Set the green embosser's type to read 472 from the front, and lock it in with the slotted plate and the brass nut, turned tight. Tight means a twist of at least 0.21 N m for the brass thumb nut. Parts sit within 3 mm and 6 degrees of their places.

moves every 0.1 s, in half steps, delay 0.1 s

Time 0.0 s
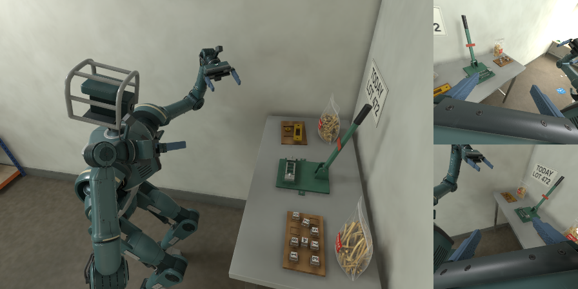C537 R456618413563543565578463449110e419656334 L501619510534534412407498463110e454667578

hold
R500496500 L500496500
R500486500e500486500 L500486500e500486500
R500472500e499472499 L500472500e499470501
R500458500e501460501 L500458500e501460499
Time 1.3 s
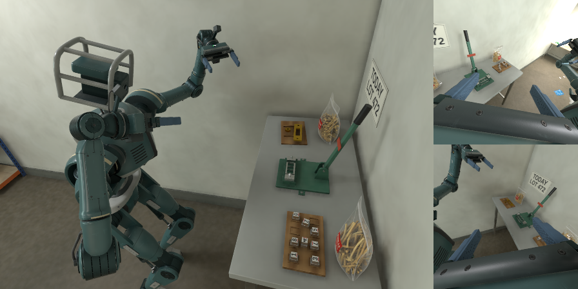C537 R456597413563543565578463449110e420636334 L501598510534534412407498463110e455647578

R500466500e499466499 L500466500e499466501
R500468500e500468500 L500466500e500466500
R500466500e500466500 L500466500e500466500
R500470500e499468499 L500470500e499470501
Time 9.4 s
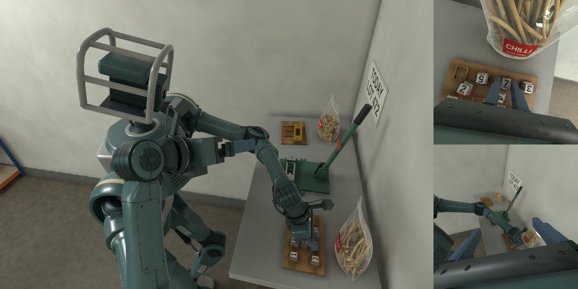C537 R501586365563543565578463449110e464624285 L559690367540591488473500404023e523644447

hold
hold
hold
L500494500
L500484500
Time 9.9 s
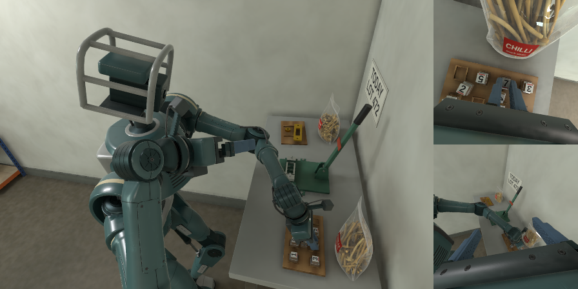C537 R501586365563543565578463449110e464624285 L559690367540591488473500404016e523645447

L500462500
L500444503
L499440513
L500448530
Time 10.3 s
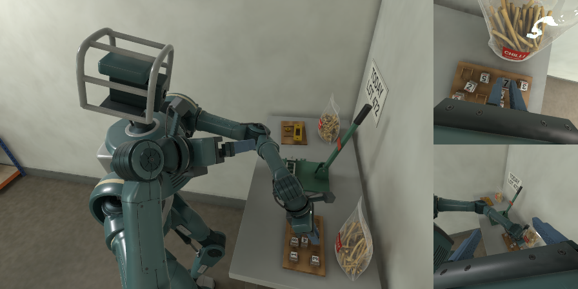C537 R501586365563543565578463449110e464624285 L559681367540591488473499404016e524641447

L501468561
L504486590
L502496610501498501500
L503500619
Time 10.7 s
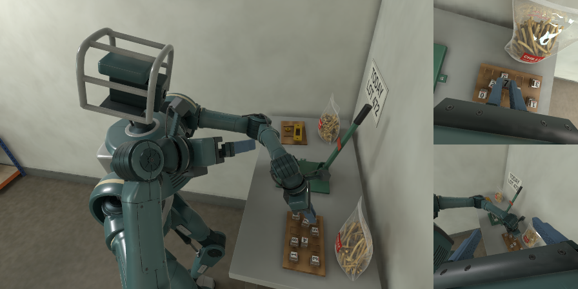C537 R501586365563543565578463449110e464624285 L559675383540591488473499404016e527639459

L503502622
L502502623
L503502622
L504502623
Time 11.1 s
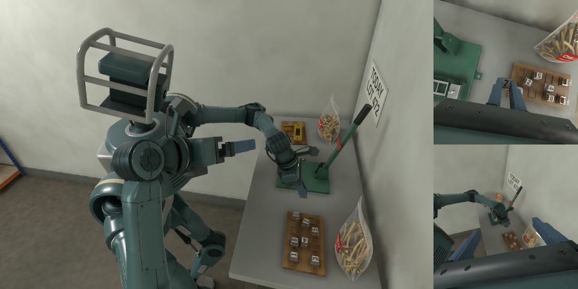C537 R501585365563543565578463449110e464624285 L559675410540591489473500404016e526641485

L503502622500498500500
L503502622
L503500616
L501502606
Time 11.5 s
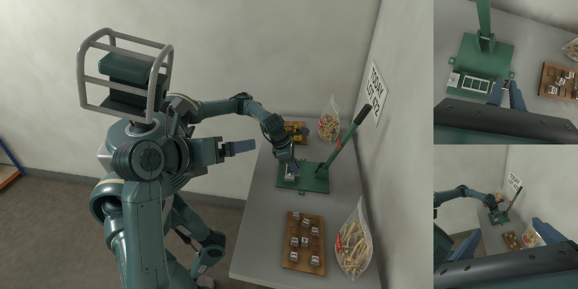C537 R501586365563543565578463449110e464624285 L559675433540591489474500403016e516641510

L501506579
L501514550
L503522524
L502530507
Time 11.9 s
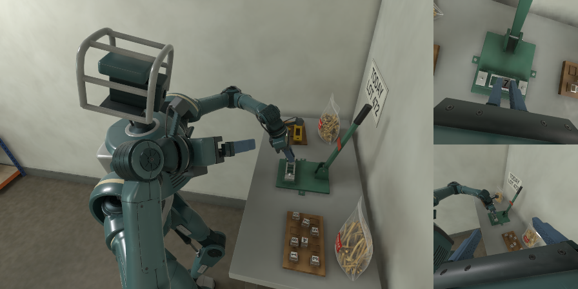C537 R501585365563543565578463449110e464624285 L559676452540591489474500403016e505639524

L501522501
L500510500
hold
hold
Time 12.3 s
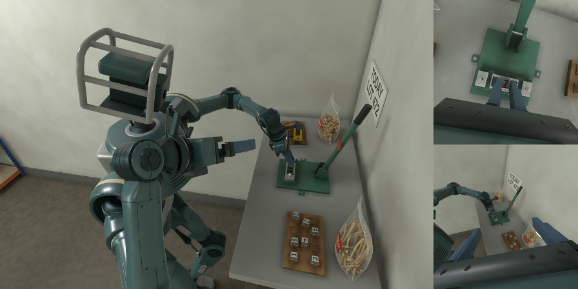C537 R501586365563543565578463449110e464624285 L559681453540591489474500403016e504640525

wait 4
L497500500
L497502500501502501500
L497508500501504501500
L497512500
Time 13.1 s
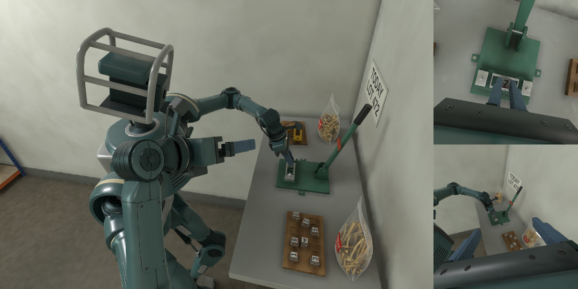C537 R501585365563543565578463449110e464624285 L559681453540591489473500404016e504640525

L497514500
L499516501
L500516500
L500512500
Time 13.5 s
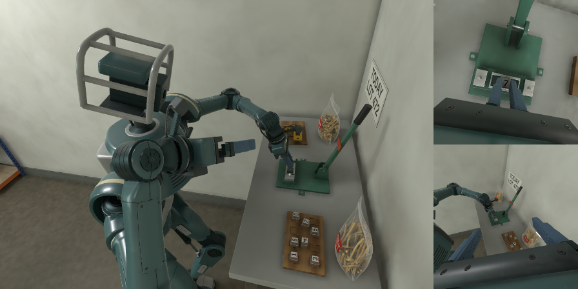C537 R501586365563543565578463449110e464624285 L559685453539591489473500404016e503641525

L500506500
L500504500
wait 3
L500502500499500501510
L500498500499500501505
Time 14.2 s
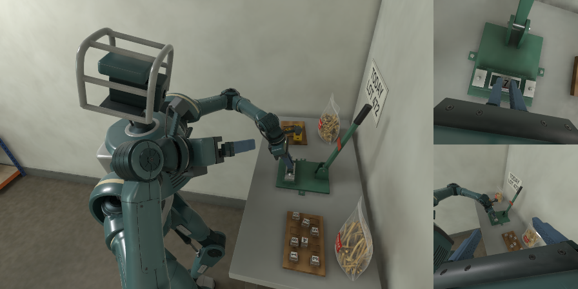C537 R501586365563543565578463449110e464624285 L559686453540591489473500404016e503642525

L500490500
L500482500
L500468500
L498460496500504500500
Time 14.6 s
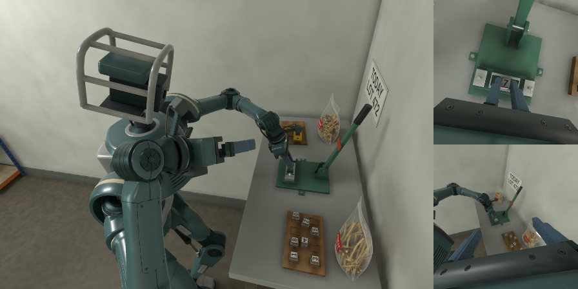C537 R501586365563543565578463449110e464624285 L559684453539591488473499404021e503641525

L498470479503518500500
L498486458503534500503
L498496428500558500500
L498498401500578500500
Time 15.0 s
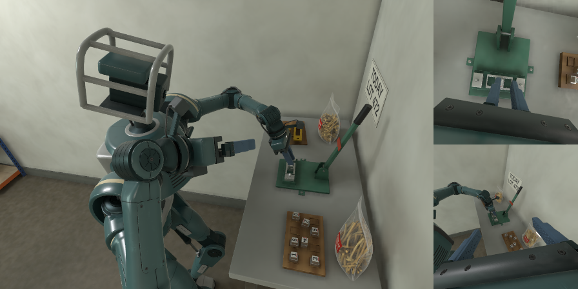C537 R501585365563543565578463449110e464624285 L558678448537591484460500408023e506640523

L496500388500590500500
L495500384500594500500
L494500381500596500500
L496500383500594500500
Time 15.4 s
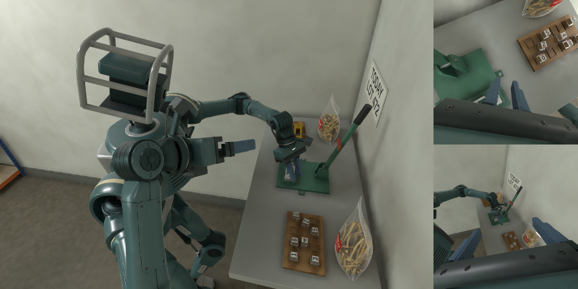C537 R501586365563543565578463449110e464624285 L558677427522591466417500444024e515642510

L496500383500594500500
L496498388499592499500
L497502405499578499500
L498510428500560500500
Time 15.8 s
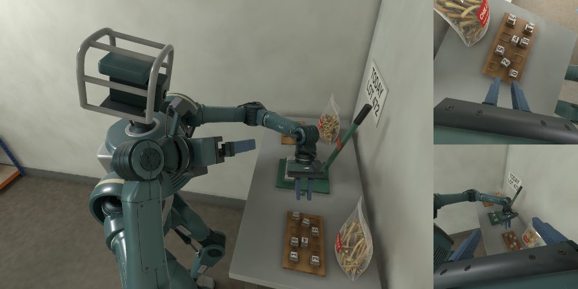C537 R501586365563543565578463449110e464624285 L557677398490591459402499522024e526641484

L498522458500536500500
L499532483499514499500
L503530497
L503520500
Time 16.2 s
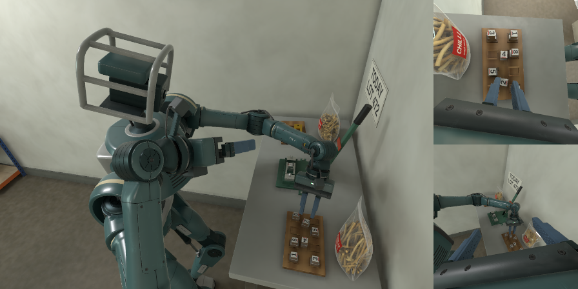C537 R501586364563543565578463449110e464624285 L557681388478591464413499550024e527641469

L500508500500500500500
L500502500
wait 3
L500502500
L500506500
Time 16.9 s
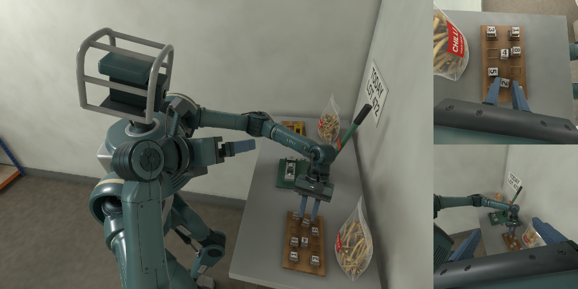C537 R501586365563543565578463449110e464624285 L557684387478591464413499550024e527642469

L501512501
L501518501
L500522500
L500522500
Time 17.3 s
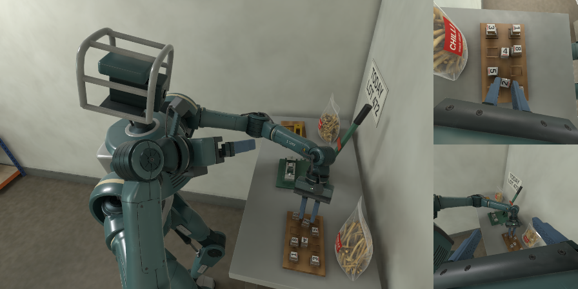C537 R501586365563543565578463449110e464624285 L557687387478591464413499550024e527643469

L500514500
L500508500499502499476
hold
L500500500500500500500
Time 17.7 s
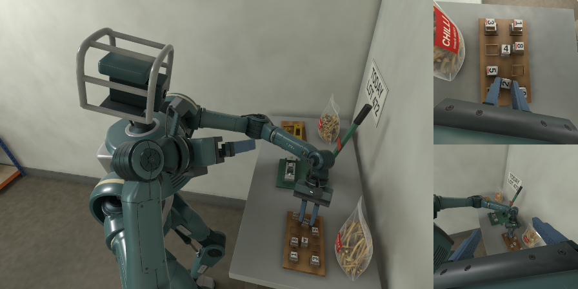C537 R501586365563543565578463449110e464624285 L557690387478591464414499550024e527645469

hold
hold
L500494500
L500484500
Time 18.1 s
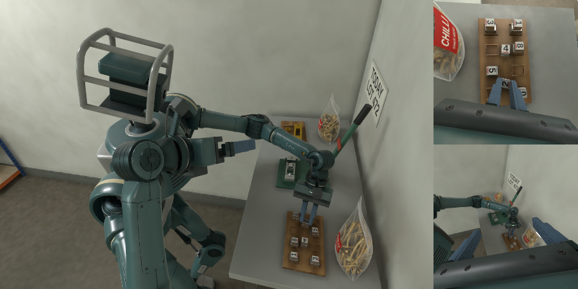C537 R501586365563543565578463449110e464624285 L557690387478591464414500551017e527645469

L500462500
L500444503
L499438513500498500500
L498442528500496500500
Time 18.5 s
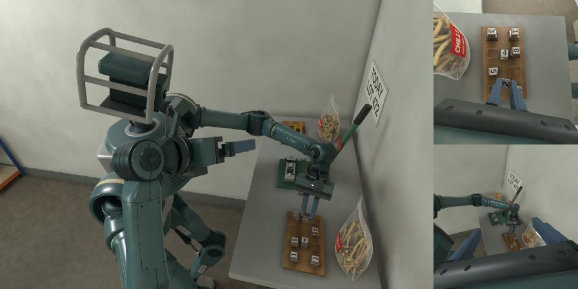C537 R501586365563543565578463449110e464624285 L557683388478591463414500551017e527641469

L501462561500492500500
L501482591501490501500
L499496610500488503500
L500500619499486501500
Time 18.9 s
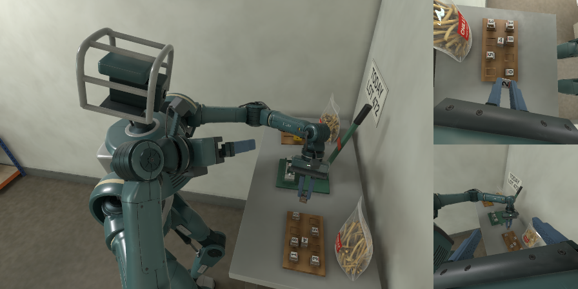C537 R501586365563543565578463449110e464624285 L557674403481591462410500545017e527639482

L501500620500486500500
L501500617501486501500
L500500616501486501500
L501502609501488501500
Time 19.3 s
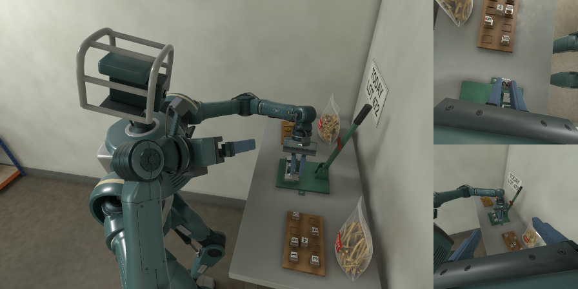C537 R501585365563543565578463449110e464624285 L557674430485591460406500534017e519640505

L501502585501490501500
L500506554
L500514527500498500500
L500524508
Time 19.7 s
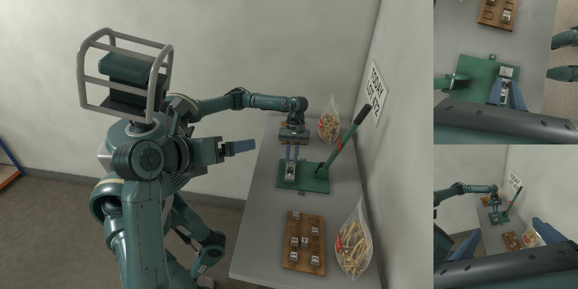C537 R501586365563543565578463449110e464624285 L557675447487591460404499528017e510639518

L501520501
L501510499
hold
hold
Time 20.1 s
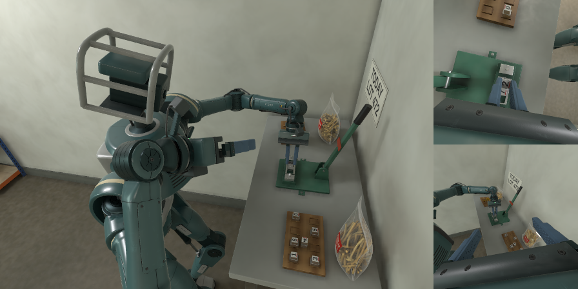C537 R501586365563543565578463449110e464624285 L557678447487591460404499528017e509640519

L500500500
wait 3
L501502501499498501500
L501508501
L500512500
L500514500
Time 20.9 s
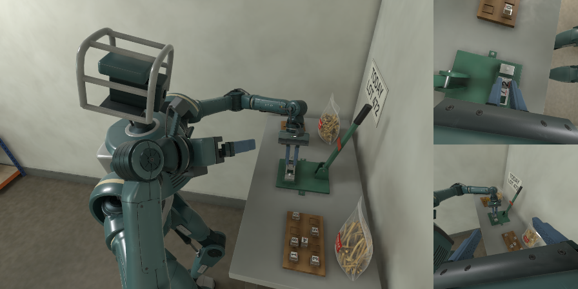C537 R501586365563543565578463449110e464624285 L557679447487590459404499527017e509641519

L500516500
L500518500
L500518500
L500516500
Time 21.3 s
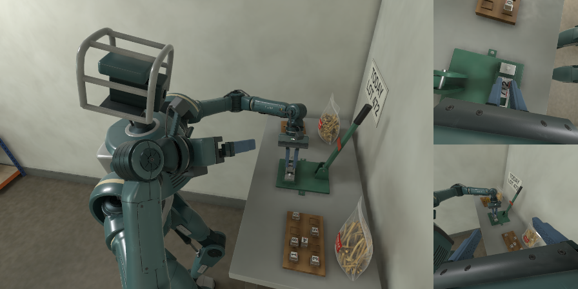C537 R501586365563543565578463449110e464624285 L557683447487590459404499527017e509642519

L500514500
L500510500
hold
L500504500
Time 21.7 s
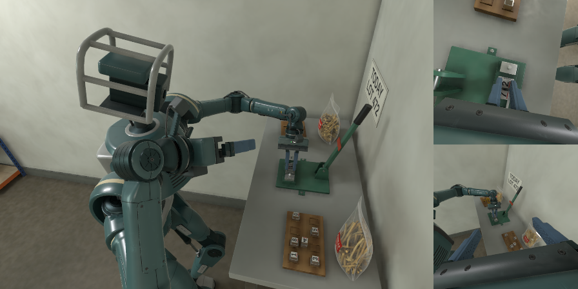C537 R501585365563543565578463449110e464624285 L557686447487590459404499527017e508643519

L500504500500500500500
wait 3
L500502500500500500510
L500500500500500500504
L500492500
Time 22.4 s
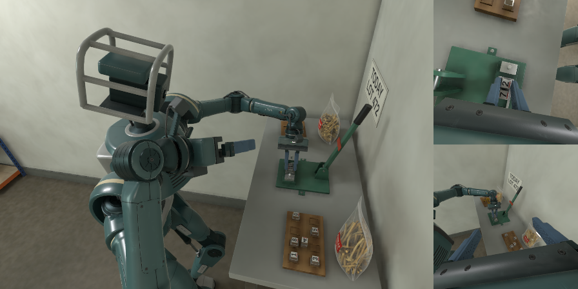C537 R501586365563543565578463449110e464624285 L557686447488590459404499527026e508643519

L500480500
L499468499
L498460496500498500500
L499470480500488500500
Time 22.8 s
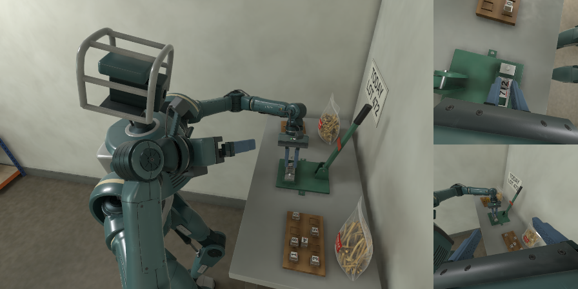C537 R501586365563543565578463449110e464624285 L557682447488590459404499527021e509642519

L497484456500476500500
L495494425500458500503
L493498401500442500500
L490500386500434500500
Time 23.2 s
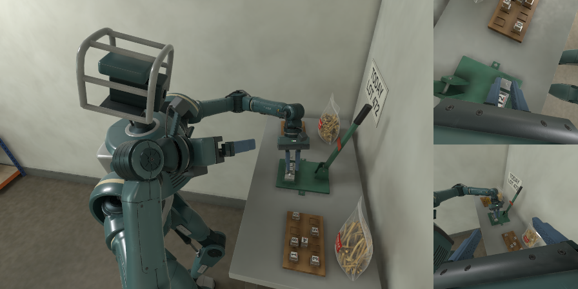C537 R501585365563543565578463449110e464624285 L556677434498591458400499502024e511641517

L492500381500432500500
L492500379499430499500
L492500379499430499500
L490498380500430500500
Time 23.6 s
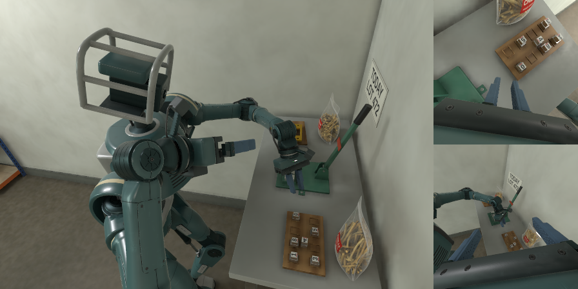C537 R501586365563543565578463449110e464624285 L554678408519591463412499453024e520643501

L493498380500428500500
L492500384499430499500
L491500391499436499500
L493506415499450499500
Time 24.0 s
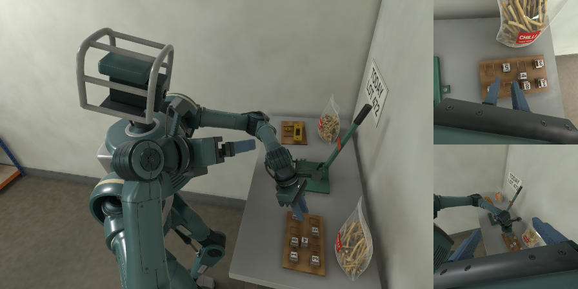C537 R501586365563543565578463449110e464624285 L553678382535591478448500415024e527643471

L496514442499466499500
L499526472499482501500
L498534490
L499526499
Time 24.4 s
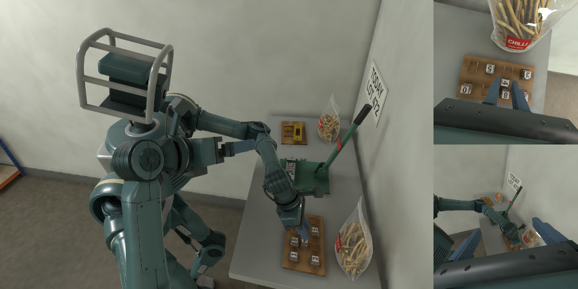C537 R501586365563543565578463449110e464624285 L552682371539591487468500405024e525643452

L501512501
hold
hold
hold
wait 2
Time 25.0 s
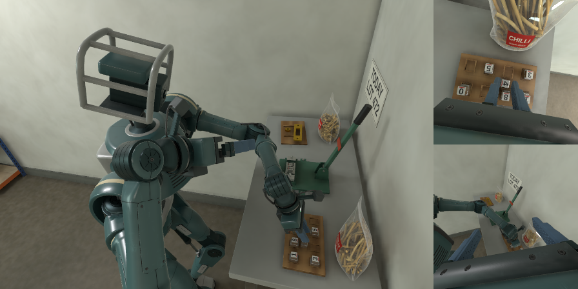C537 R501586365563543565578463449110e464624285 L552684371539591486467500405024e525644452

L497502500
L497506500501502499500
L499514499
L499520499
L500522500
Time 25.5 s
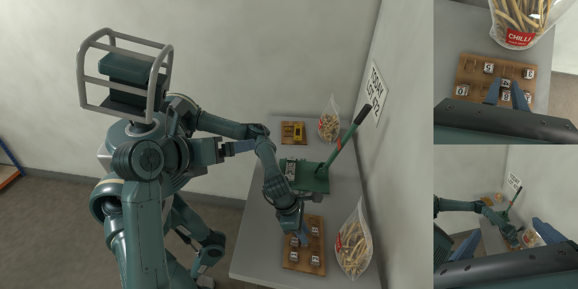C537 R501586365563543565578463449110e464624285 L552686371539591486467500406024e524645452

L501520501
L501516501
L500510500500500500476
hold
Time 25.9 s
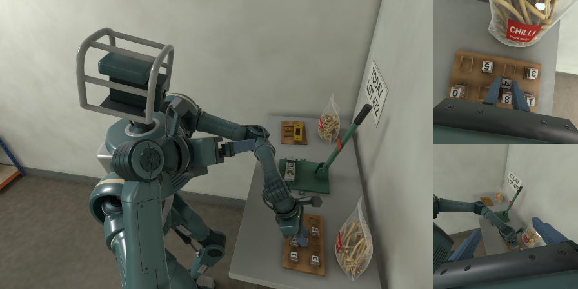C537 R501586365563543565578463449110e464624285 L552690371539591486467500406024e524647452

hold
hold
L500498500
L500492500
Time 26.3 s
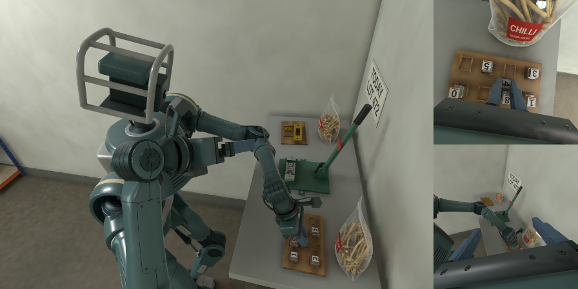C537 R501586365563543565578463449110e464624285 L552691371540591487467501406017e524647452

L500484500
L500464500
L499444501
L499436513500492500500
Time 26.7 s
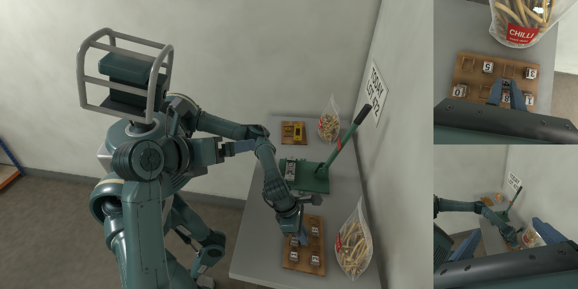C537 R501586365563543565578463449110e464624285 L552688371539591487467501406017e524645452

L503442530500484500500
L507462561500468500500
L510482590500452500500e512486549
L512494608500442500500e516464569
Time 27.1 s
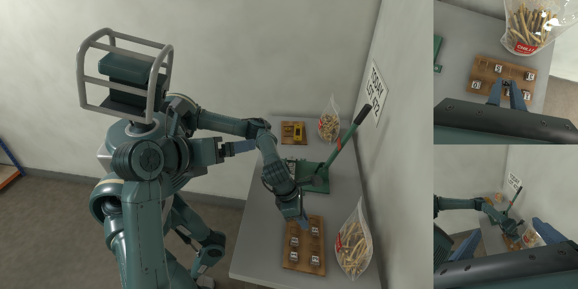C537 R501586364563543565578463449110e464624285 L552675378541591492480500402017e526640456

L513498617500438500500e516438574
L513500620499436501500e511430575
L514502621500434503500e503430573
L514502624501434501500e495438574
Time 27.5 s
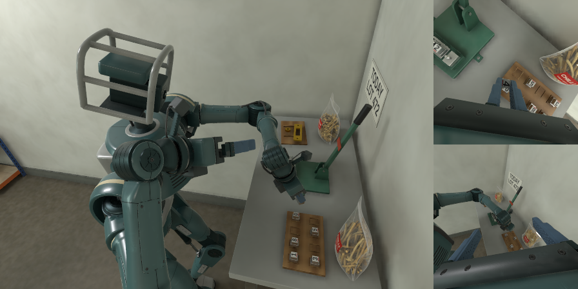C537 R501586365563543565578463449110e464624285 L555674403540591511525500403017e529629472

L513500623500434500500e490452567
L513500620500434500500e485460570
L513500620500434503500e482472567
L513500617501436501500e480490566
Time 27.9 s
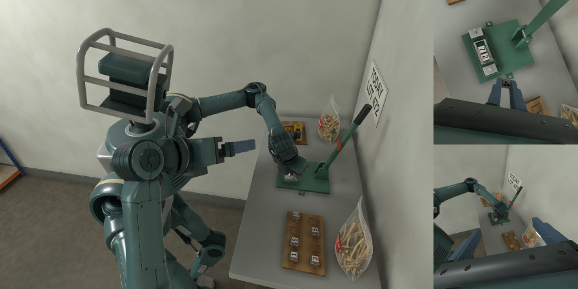C537 R501586365563543565578463449110e464624285 L557674430530591529569500428017e527618488

L512500611500442500500e477484561
L510500590500452500500e478482551
L506502562500466500500e487496529
L503514532501482501500e494504516
